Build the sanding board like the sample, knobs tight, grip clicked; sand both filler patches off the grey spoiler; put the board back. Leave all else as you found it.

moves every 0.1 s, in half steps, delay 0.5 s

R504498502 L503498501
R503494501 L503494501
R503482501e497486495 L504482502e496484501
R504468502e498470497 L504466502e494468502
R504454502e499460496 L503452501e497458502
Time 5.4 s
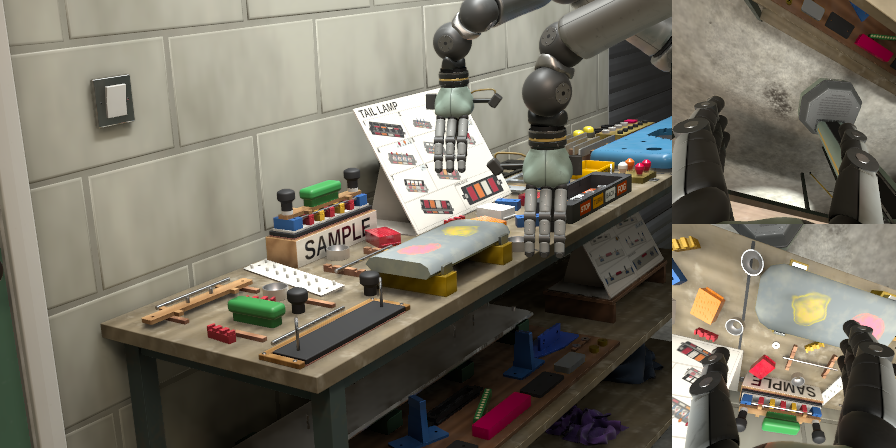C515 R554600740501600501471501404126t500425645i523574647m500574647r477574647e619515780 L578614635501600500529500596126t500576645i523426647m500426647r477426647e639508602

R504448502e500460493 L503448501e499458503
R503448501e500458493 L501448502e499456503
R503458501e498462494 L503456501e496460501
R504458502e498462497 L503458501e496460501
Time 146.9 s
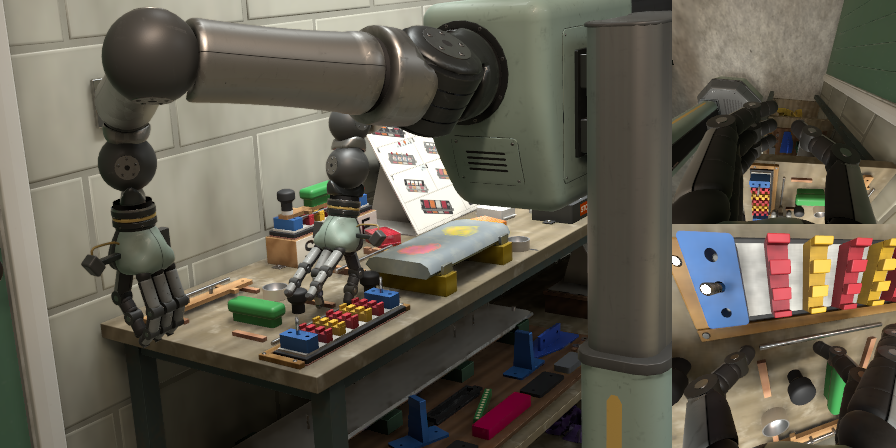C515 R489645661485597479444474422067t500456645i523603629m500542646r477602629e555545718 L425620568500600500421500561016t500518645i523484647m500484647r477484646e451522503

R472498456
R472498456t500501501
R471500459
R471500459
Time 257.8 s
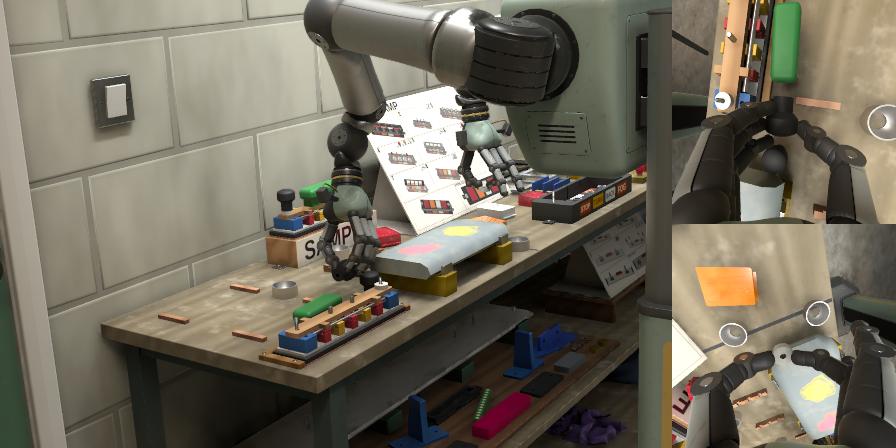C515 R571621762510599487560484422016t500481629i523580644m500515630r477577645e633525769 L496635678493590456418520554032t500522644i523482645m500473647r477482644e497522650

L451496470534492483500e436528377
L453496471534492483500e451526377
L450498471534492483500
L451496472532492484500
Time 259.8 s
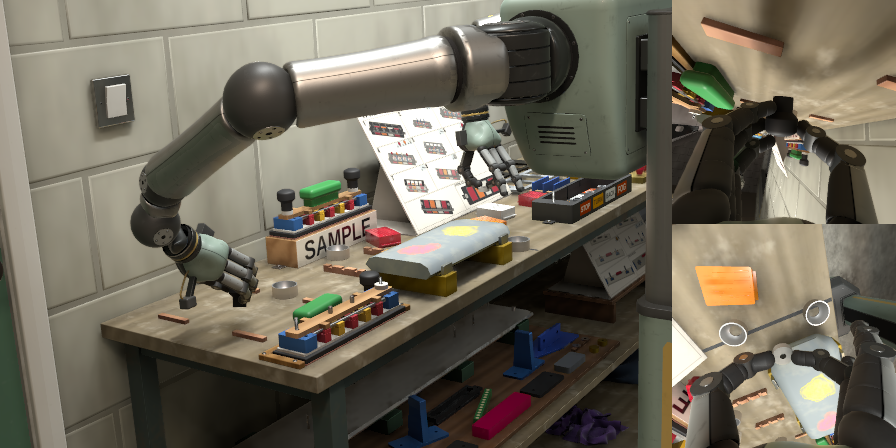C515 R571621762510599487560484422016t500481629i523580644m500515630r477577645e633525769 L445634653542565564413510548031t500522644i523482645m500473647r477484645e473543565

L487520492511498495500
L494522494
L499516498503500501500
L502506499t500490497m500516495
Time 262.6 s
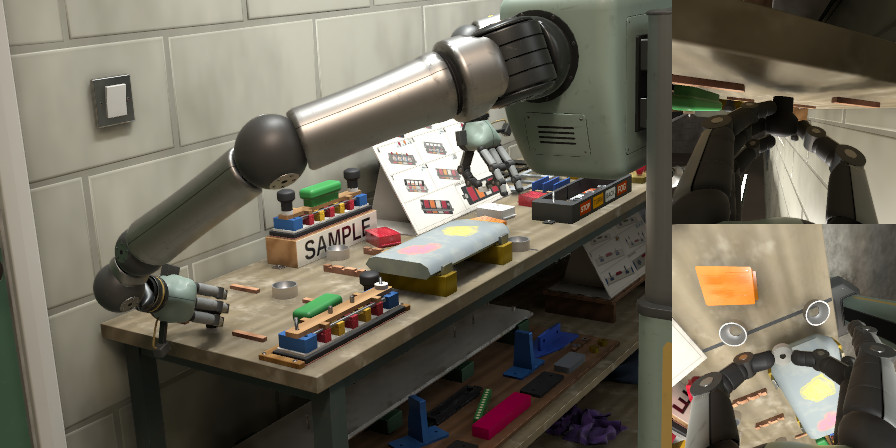C515 R571621762510599487560484422016t500481629i523578645m500515630r477577645e633525769 L435641649543544579412502547031t500522644i523482645m500473647r477484645e474560570

L502508499
L502498499
hold
hold
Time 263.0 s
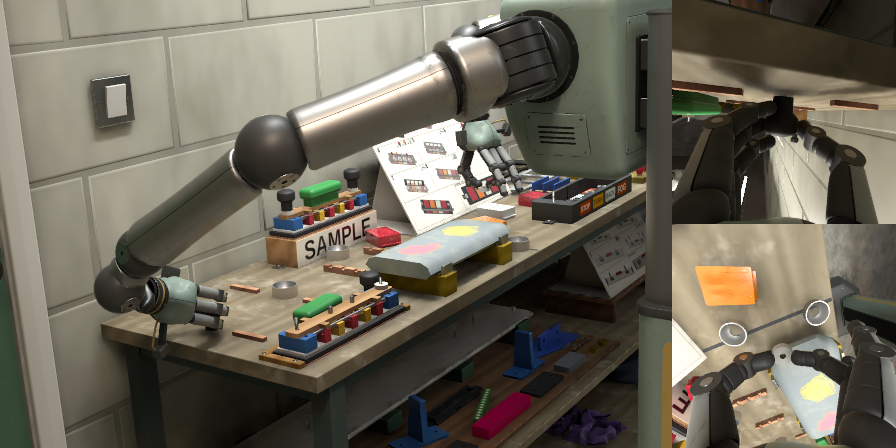C515 R571621762510599487560484422016t500481629i523577645m500515630r477577645e633525769 L434643649542545578412501547031t500522644i523483645m500473647r477484645e474561571

hold
hold
hold
Lt500492498i500502500m500514496
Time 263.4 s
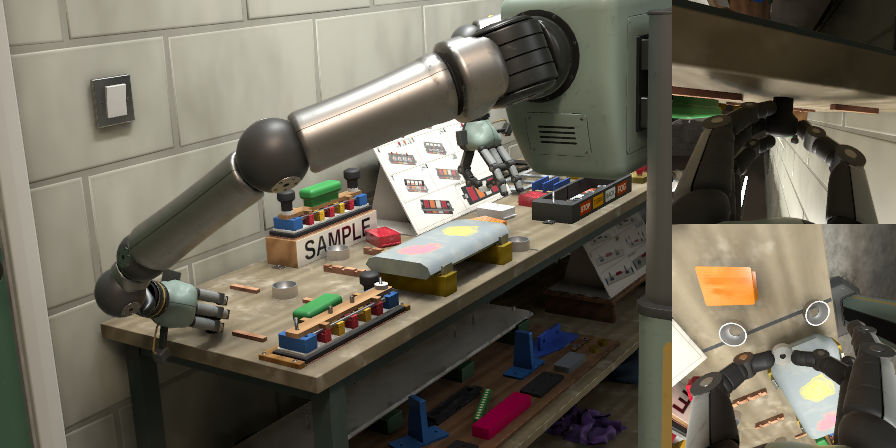C515 R571621762510599487560484422016t500481629i523577645m500515630r477577645e633525769 L434644649542545579412501547031t500522644i523483645m500473647r477484645e474562571

L503498501500498500500t500497499i500501500m500506498
Lt500501500i500499500m500499500
L503498498501500502500r500499500
Lt500501500i500499500m500499500r500498500
Lt500501500i500498500
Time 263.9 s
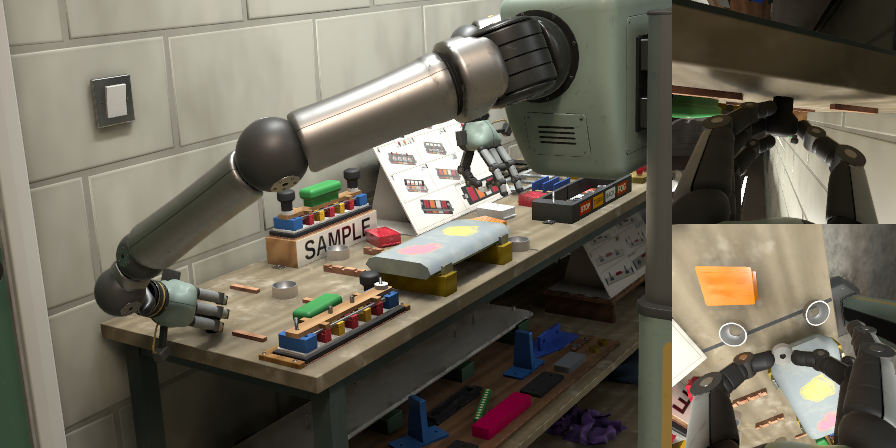C515 R571621762510599487560484422016t500481629i523577645m500515630r477577645e633525769 L434644649542545578412502547031t500522644i523483645m500473647r477484645e474562571

L504498499t500502500i500497500m500498500r500497500
L505498497t500507500i500492501m500494500r500492501
L507496496t500510500i500488501m500492499r500487501
Lt500510500i500488501m500493500r500487502
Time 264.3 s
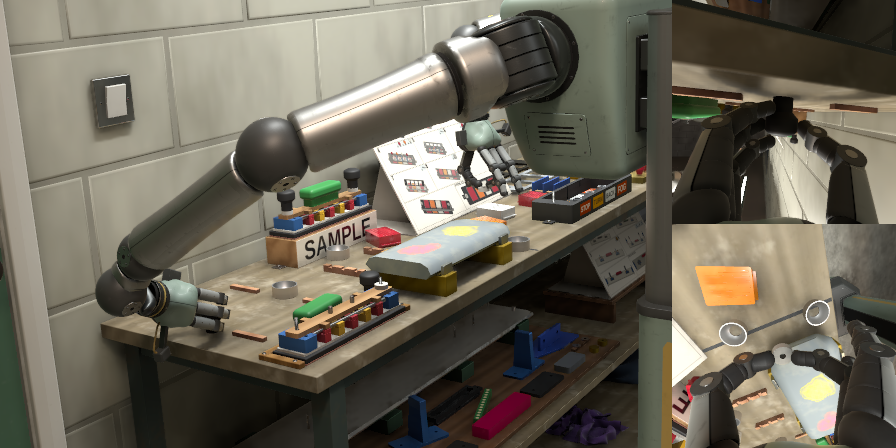C515 R571621762510599487560484422016t500481629i523577645m500515630r477577645e633525769 L434644649542545579411501546035t500524645i523482645m500472647r477483645e474562570

L504496499492500503500m500497500
L503494501486502507500m500501500r500495501
L504492502477502513500
L504492502470502517500m500502500
L506490501469502518500i500499500r500499500
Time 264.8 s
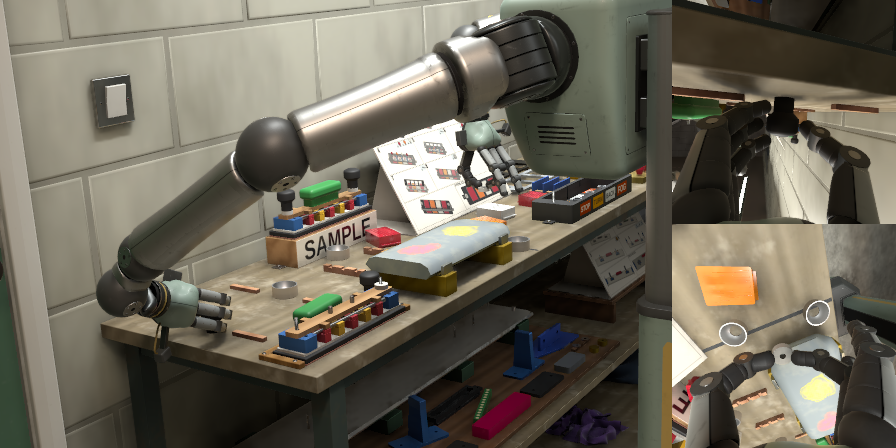C515 R571621762510599487560484422016t500481629i523577645m500515630r477577645e633525769 L435644648542545579411501546045t500529645i523475646m500467647r477476645e475561569

L507490503467504519500
L505492504465504520500
L503492505467502519500
L505494504467502519500e494470528
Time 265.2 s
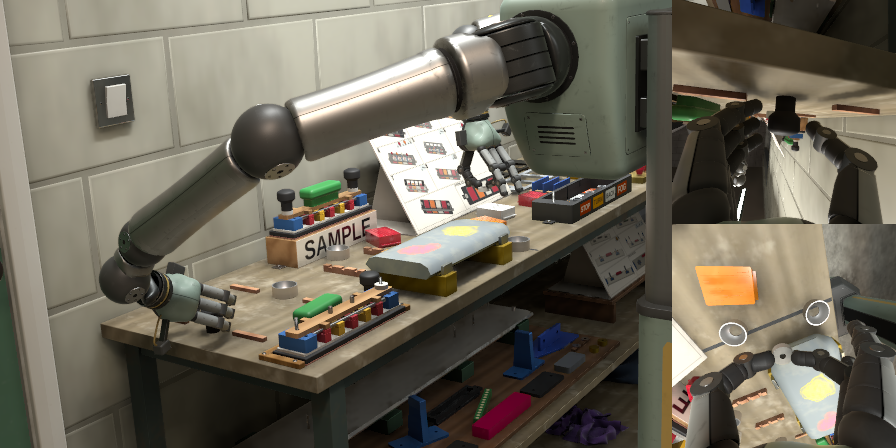C515 R571621762510599487560484422016t500481629i523577645m500515630r477577645e633525769 L435643649540555573412501547053t500535645i523467646m500465647r477467647e473555569

L505496504465504520500
L505498504467504519500e494480542
L503498505467502519500
L505498504467502519500
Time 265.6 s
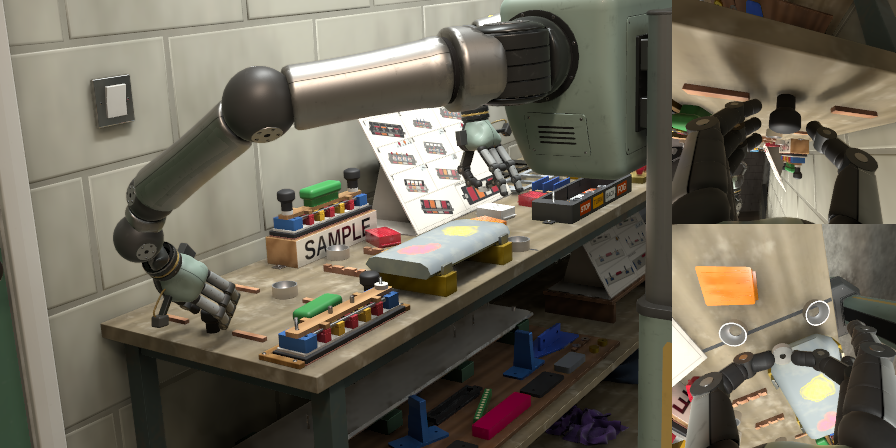C515 R571621762510599487560484422016t500481629i523577645m500515630r477577645e633525769 L436642649532576557413500549052t500535645i523467646m500466647r477466647e471543570

L505498504465504520500
L505500504467504519500e497494562
L505500504472502516500
L504500502480502513500e501504545
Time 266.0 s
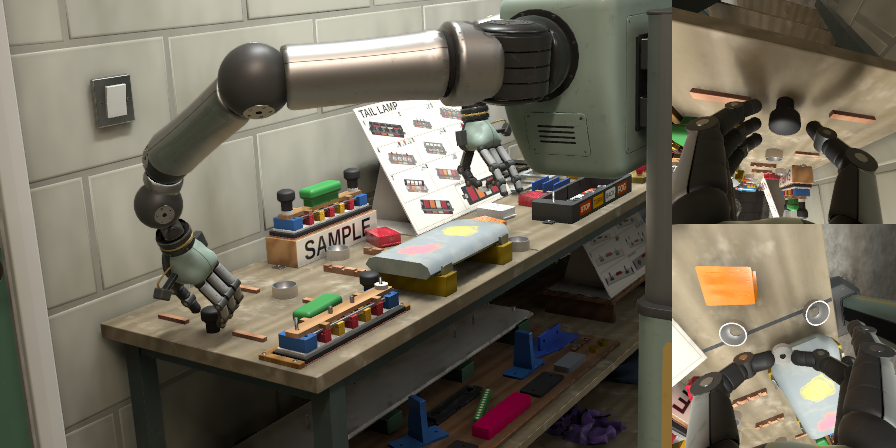C515 R571621762510599487560484422016t500481629i523577645m500515630r477577645e633525769 L436642649521591535414500551052t500536645i523466646m500466647r477466647e470537576

L503498501485502510500
hold
Rm500493496
hold
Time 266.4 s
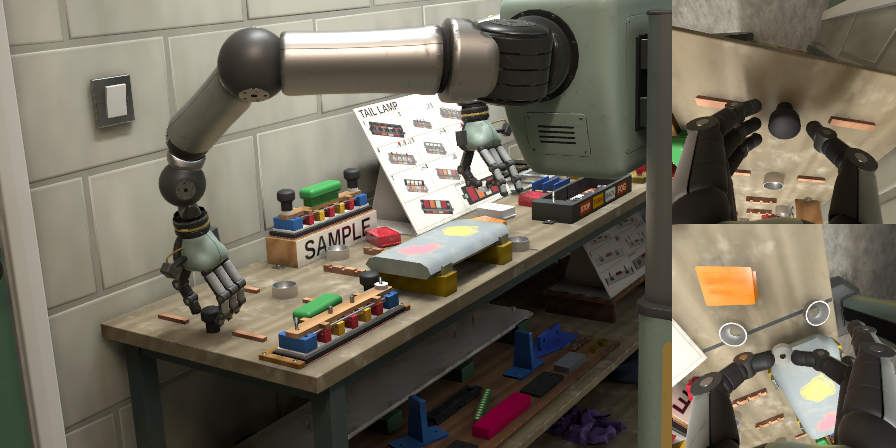C515 R571621762510599487560484422016t500481629i523577645m500515630r477577645e633525769 L436642650507599512415500553052t500536645i523466646m500466647r477466647e469533586

hold
hold
hold
L501500497
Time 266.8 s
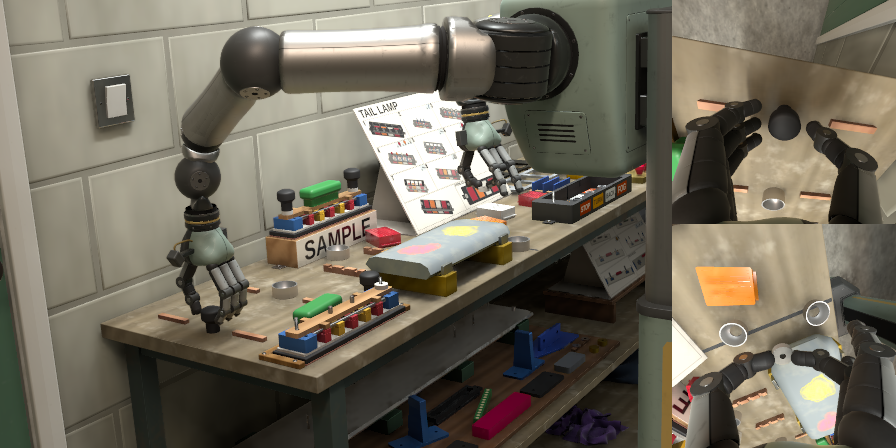C515 R571621762510599487560484422016t500481629i523577645m500515630r477577645e633525769 L436642650500600500416500554052t500536645i523466646m500466647r477466647e469533593

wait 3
L503500498t500497500i500503500m500504500r500504500
L503502498t500493500i500507500m500507500r500507500
Lt500490500i500510500m500510500r500510500
L501500497500498500500t500488500i500511500m500511500r500511500
L502498499500500500500t500488500i500511500m500512500r500511500
Lt500499500i500499500m500501500r500501500
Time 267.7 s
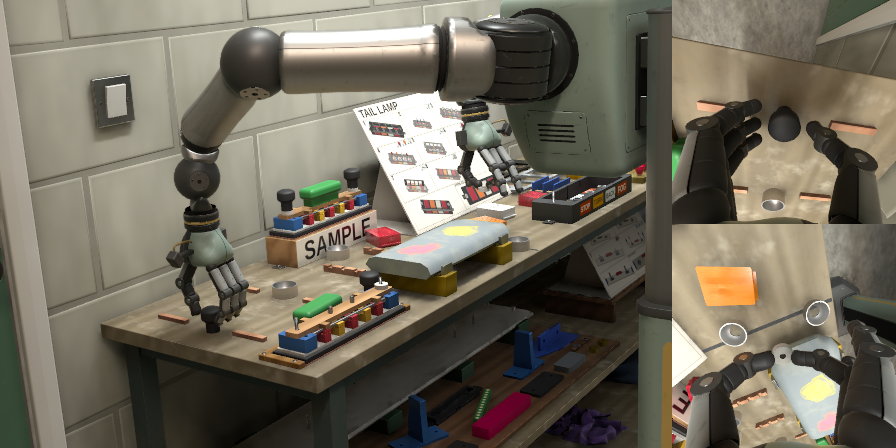C515 R571621762510599487560484422016t500481629i523577645m500515630r477577645e633525769 L436642650501600500416500554052t500535645i523466646m500466647r477466647e469533592

Lt500495498i500500499m500504498r500501499
Lt500489495i500502498m500508496r500502498
Lt500486495i500505499m500510497r500505498
L501498497t500485495i500507499m500513497r500506498
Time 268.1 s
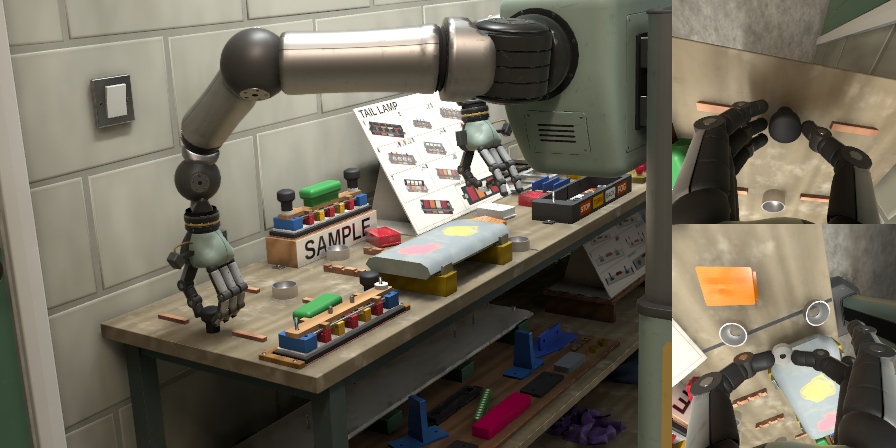C515 R571621762510599487560484422016t500481629i523577645m500515630r477577645e633525769 L436643650501600500416501554034t500527645i523477646m500475647r477477647e469533592

Lt500488496
Lt500489497m500516496r500503500
L503496498t500488497i500503499m500519495r500504500
L503484498
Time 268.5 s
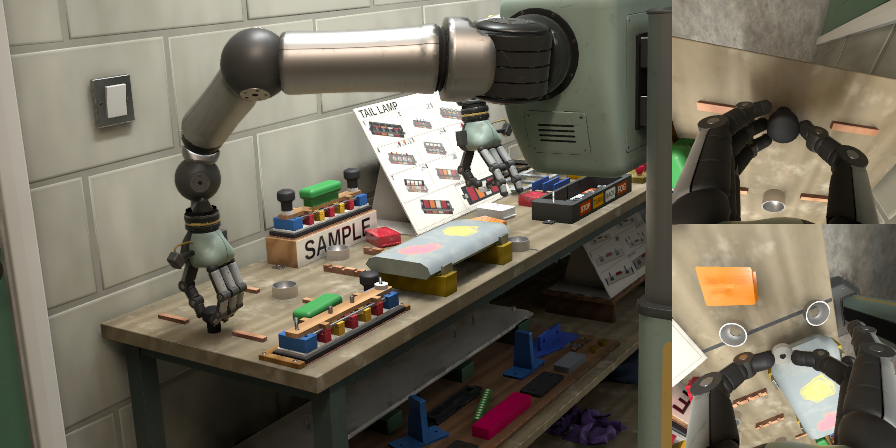C515 R571621762510599487560484422016t500481629i523577645m500515630r477577645e633525769 L436643650501600500416501554033t500525644i523478646m500474647r477480646e469533593

L502470496
L503454491
L507444481500502500500
L512434468500506500500
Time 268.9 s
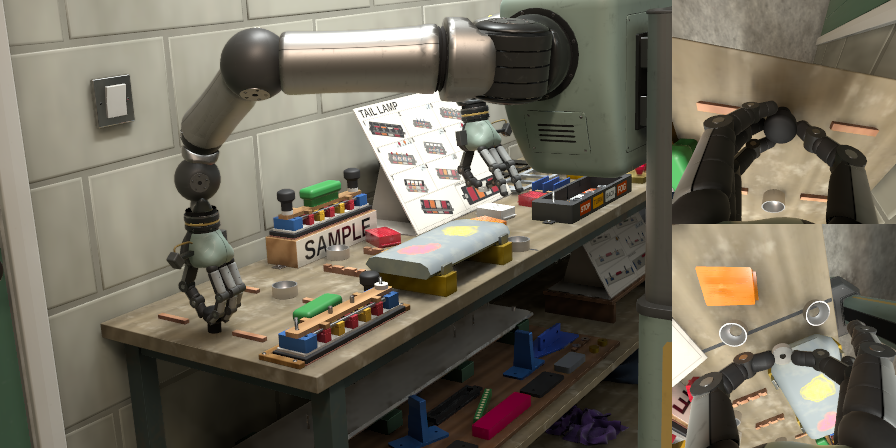C515 R571621762510599487560484422016t500481629i523577645m500515630r477577645e633525769 L436643650501600500416501554032t500522644i523484645m500472647r477485645e469533592

L515434457500506500500
L514448460500506500500
L511464469
L506482484500502500500
